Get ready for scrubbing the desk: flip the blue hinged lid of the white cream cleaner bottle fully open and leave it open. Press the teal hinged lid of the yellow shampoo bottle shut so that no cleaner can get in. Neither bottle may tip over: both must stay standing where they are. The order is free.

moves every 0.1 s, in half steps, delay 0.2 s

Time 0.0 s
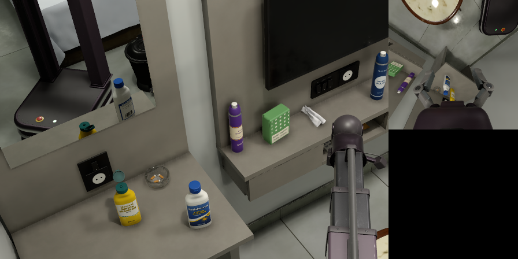C544 R569804498500600499471500404070e565755474

hold
R491500508501506502500
R478500522500514504500
R462500538500524509500
R447500553501534513500
R429498565501544518500
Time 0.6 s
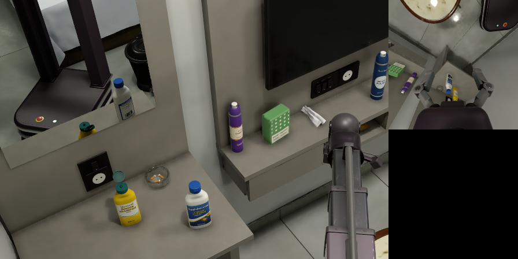C544 R565804503497600500462499408070e563755478

R412496575497552520500
R401494581494556522500
R393492583491558526500
R390490578489560525500
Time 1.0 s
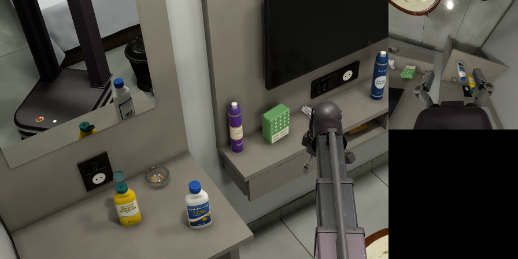C544 R547803518484599502432490428070e553755493

R388490575484558525500
R384488570482556524500
R383486569480556525500
R382484564475556525500
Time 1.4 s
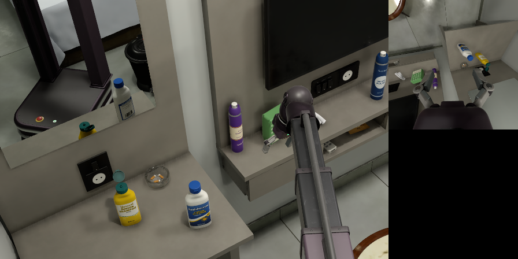C544 R526802532470595502413473459070e543755505

R382484560473554525500
R378482557470552524500
R376482554465550524500
R376480549462548522500
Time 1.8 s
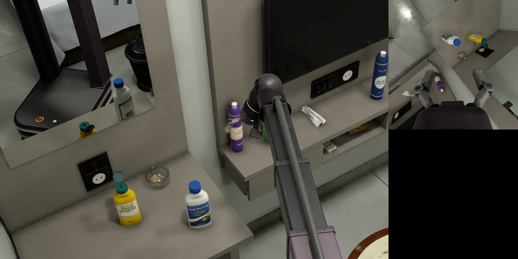C544 R500799546455589500411455503070e527755520

R374478546461548520500
R374476541458546519500
R372476538456544520500
R373474535454542519500
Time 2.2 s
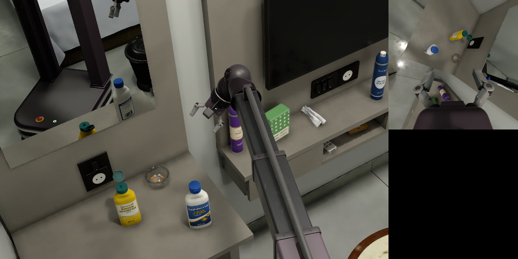C544 R473795556441581495428450547070e509755533

R374474532452540516500
R372474529449538515500
R370472525448536513500
R373472523447534512500
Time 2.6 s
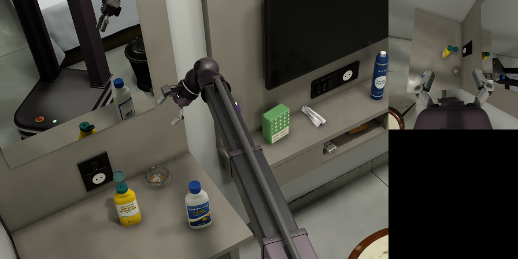C544 R446790563430570489453466581070e490755544

R379472518446532510500
R392474513452526509500
R411478509458520507500
R435482507468514504500
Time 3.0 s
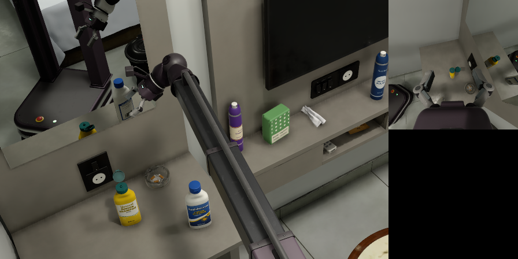C544 R419784568421559481477500597070e468755553

R456488504479510503500
R476492502489506501500
R488496500496502500500
R496498500498500501500
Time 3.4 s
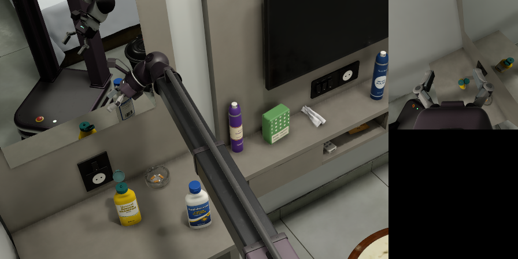C544 R405781569418552478486520597070e455755557

hold
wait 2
R500502500
R500508500
R500516500e501516497
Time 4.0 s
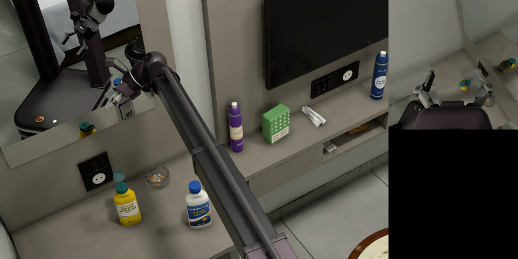C544 R405781569417552477486521597070e455755557

R500524500e501524497
R500532500e501534497
R500540500e499540498
R500548500e499544498
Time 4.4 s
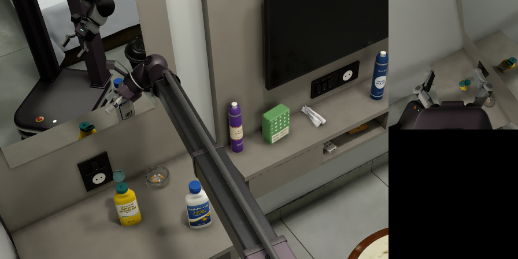C544 R405784569417552477486521597070e455759557

R500554500e496544497
R500558500e496544497
R500552500e499544498
R500550500e499544498
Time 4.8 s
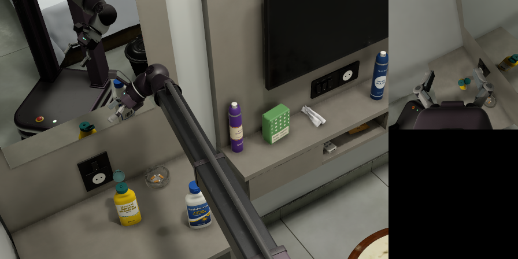C544 R405793569418552477487521597070e455768557

R500552500e499544498
R500552500e499544498
R500552500e499544498
R500550500e499544498
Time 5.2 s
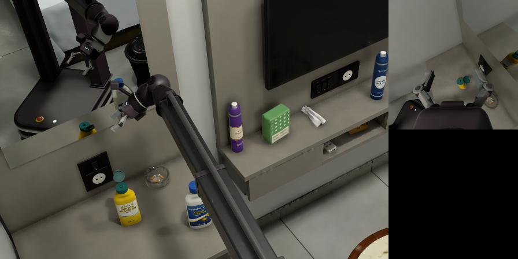C544 R405805569418553478487520597070e455780557

R500550500e499544498
R500552500e499544498
R500552500e499544498
R500552500e499544498
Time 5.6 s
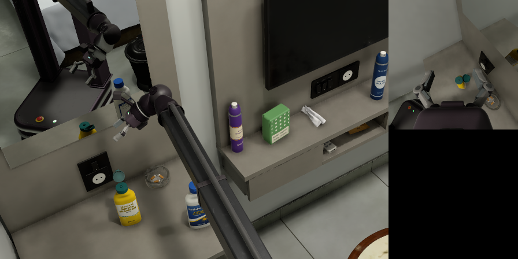C544 R405814569418553478487521597070e455788557

R500552500e499544498
R500552500e499544498
R500550500e499544498
R500550500e499544498
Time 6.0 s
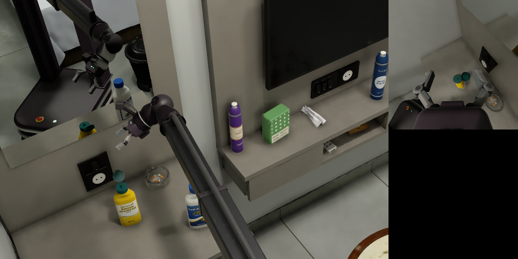C544 R405824569418553478487520597070e455798557

R500552500e499544498
R500550500e499544498
R500550500e499544498
R500552500e499544498
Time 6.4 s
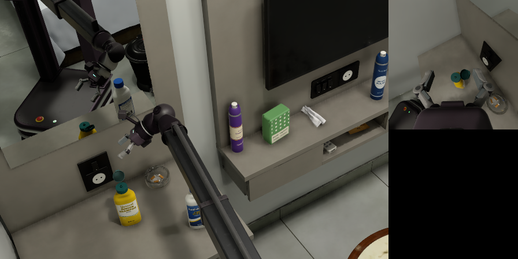C544 R405834569418553478487520597070e455808557

R500550500e499544498
R500552500e499544498
R500550500e499544498
R500548500e499544498
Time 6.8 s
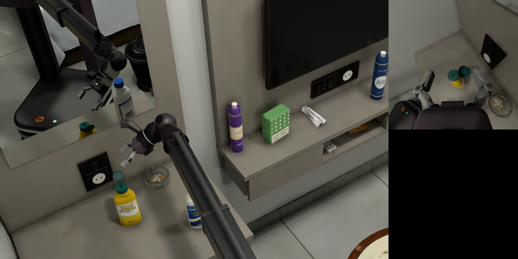C544 R405844569418553478487521597070e455818557

R500544500e502544499
R500536500e503542501
R500526500e502530499
R500516500e502516499
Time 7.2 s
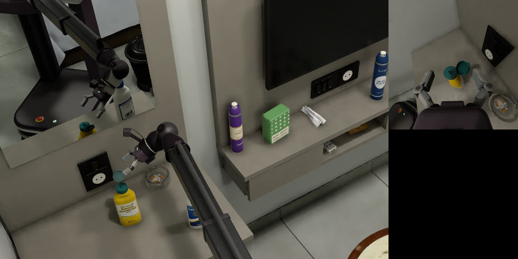C544 R405853569418552477487521597070e455828557

hold
hold
hold
hold
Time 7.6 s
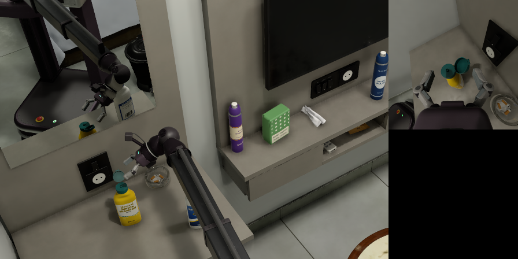C544 R405857569417552477486521597070e455832557

R487504505495504496500
R474508510488508491500
R465516511485512486500
R464520509485514481500
R468524500486512480500
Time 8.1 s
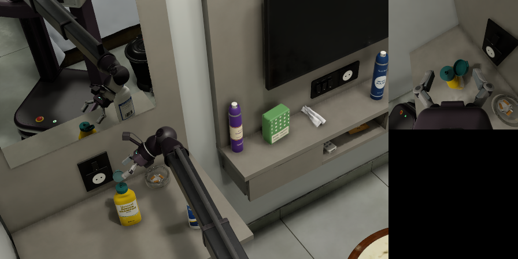C544 R402858570418553478490525596070e452832558

R477526492491510480500
R488522491496508481500
R498514492499504487500
R500508496501502493500
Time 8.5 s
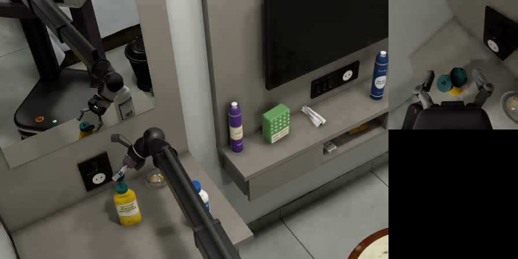C544 R395863570425563479503535594070e443832558

R499504498500500496500
hold
hold
hold
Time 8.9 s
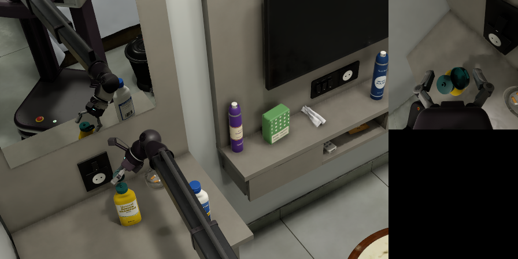C544 R395865569429567480507535593070e441832557

R502496492501500502500
R504490486498498505500
R505484488499498510500
R503480494500498516500
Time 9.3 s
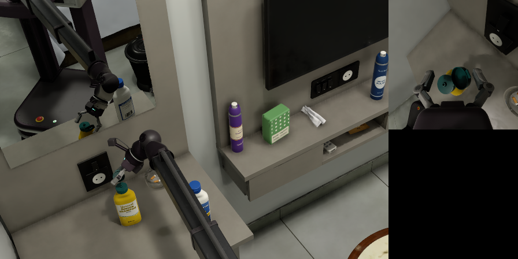C544 R396865568428566480506535593070e442832556

R504480491504494519500
R507480487508490518500
R509480483513488515500
R511482482515488514500
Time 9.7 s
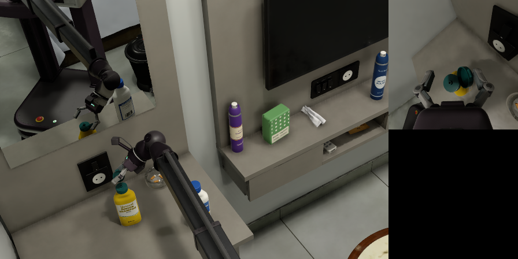C544 R396861566422559478499534594070e445832555

R511486478517486513500
R511494475520486512500
R512500473523486508500
R510506474524486502500
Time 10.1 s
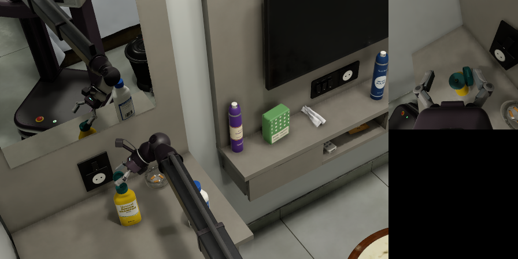C544 R399858562418553477487522597070e449832551

R506510474521486497500
R502514471518488495500
R503516477514492492500
R507516484512494489500
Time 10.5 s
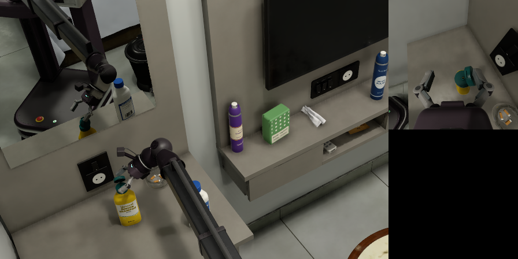C544 R400859556420555477476505597070e450832545

R508516491508496489500
R505514493504498491500
R503512494502500492500
R503510496501500493500
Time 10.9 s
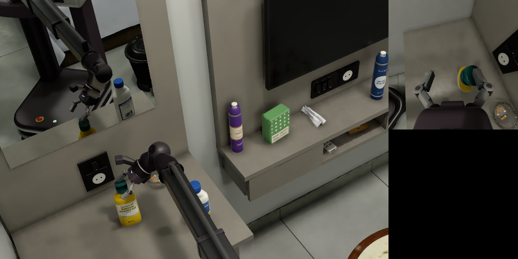C544 R402863552425563479472500596070e449832541

R501508497502500495500
R499508498502500495500
hold
hold
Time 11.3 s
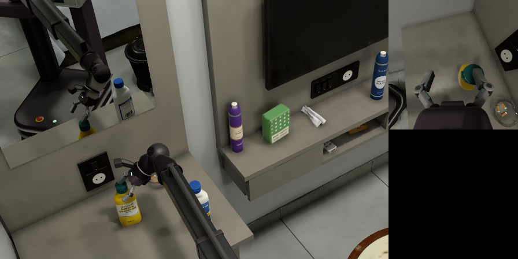C544 R402865552428567480473500596070e448832540

hold
R500488500498500508500
R500472500495500519500
R500456500492500530500
R507448501490500535500
